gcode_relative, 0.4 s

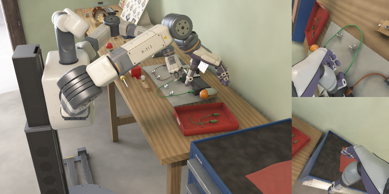R 503 -396 357, 0 0 -100, 100 0 0, 96, tips 15 -12 123, 21 106 124, 4 106 125, -13 107 122, -28 104 102. L 579 255 32, 31 22 -92, -1 97 23, 8, tips 16 -31 106, 17 -65 108, 6 -43 74, -10 -40 66, -21 -39 60. Base. Camera 167 -1274 839, 14 85 -50, 99 -17 -2

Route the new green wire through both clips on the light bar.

T2 G91 G1 X-59.7 Y-26.0 Z-3.3 A-7.7 B3.0 C13.7 S9.0
